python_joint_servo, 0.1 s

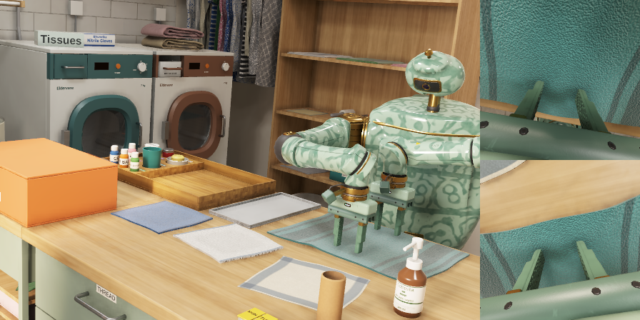R joints 97 26 -81 83 -136 118 -142, 577 -127 23, 0 0 -100, -36 -93 0, 51. L joints 114 2 -99 105 127 -95 109, 385 -57 23, 1 1 -100, -36 -93 -1, 50. Torso joints 229. Base. Camera 2016 111 545, -91 -34 -22, -37 93 8
right.servo_j([1.701, 0.446, -1.408, 1.446, -2.371, 2.064, -2.483])
right.gripper.move(0.051)
left.servo_j([1.992, 0.040, -1.731, 1.831, 2.215, -1.659, 1.897])
left.gripper.move(0.050)
torso.move(0.229)
base.move(0.000, 0.000, 0.000)

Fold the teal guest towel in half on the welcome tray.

right.servo_j([1.699, 0.444, -1.409, 1.443, -2.372, 2.061, -2.483])
left.servo_j([1.987, 0.040, -1.734, 1.830, 2.208, -1.656, 1.896])
